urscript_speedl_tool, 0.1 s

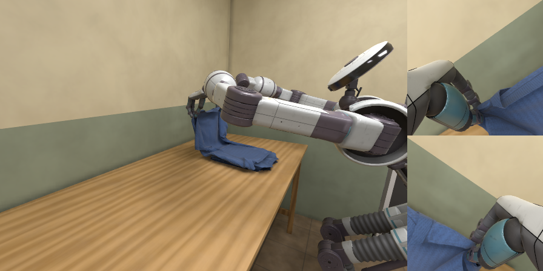R 114 168 1459, -17 98 12, -81 -21 54, 0, tips 22 47 154, 31 65 155, 5 61 155. L -55 171 1200, -18 98 11, 81 21 -55, 0, tips 22 -50 154, 30 -70 154, 5 -63 156. Base. Camera 454, 0 24 97, 100 0 0

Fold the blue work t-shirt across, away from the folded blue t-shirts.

speedl(in_tool([0.000, 0.000, 0.000, 0.00, 0.00, 0.00]), a=5) # right
rq_move(255) # right
set_thumb([0.000, 0.000, 0.000]) # right
set_index([0.000, 0.000, 0.000]) # right
set_middle([0.000, 0.000, 0.000]) # right
speedl(in_tool([0.000, 0.000, 0.000, 0.00, 0.00, 0.00]), a=5) # left
rq_move(255) # left
set_thumb([0.000, 0.000, 0.000]) # left
set_index([0.000, 0.000, 0.000]) # left
set_middle([0.000, 0.000, 0.000]) # left
set_base([0.000, 0.000, 0.00])
